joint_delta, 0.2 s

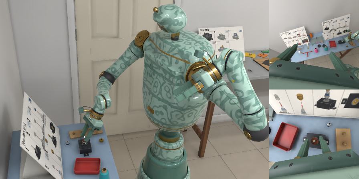R joints 42 21 -63 101 49 -102 -88, 488 -77 76, 50 2 -87, 5 -100 1, 35. L joints 4 75 65 130 -117 119 -48, 321 393 539, 77 -26 -58, -53 -77 -36, 110. Torso joints 403. Base. Camera 923 1074 1075, -46 -73 -50, -86 50 5

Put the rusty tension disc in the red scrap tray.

R500498494482487525490500
